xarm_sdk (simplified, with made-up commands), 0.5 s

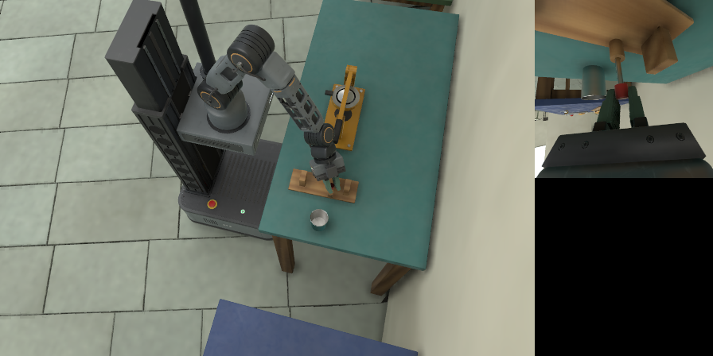R 478 -197 99, 37 -52 -77, 82 58 0, 17. Base. Camera 524 -729 1416, -18 36 -92, 96 26 -9
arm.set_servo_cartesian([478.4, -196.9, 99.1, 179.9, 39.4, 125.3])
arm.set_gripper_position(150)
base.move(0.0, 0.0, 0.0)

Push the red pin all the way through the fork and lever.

arm.set_servo_cartesian([440.2, -157.7, 193.1, 165.8, 40.8, 107.9])
arm.set_gripper_position(0)
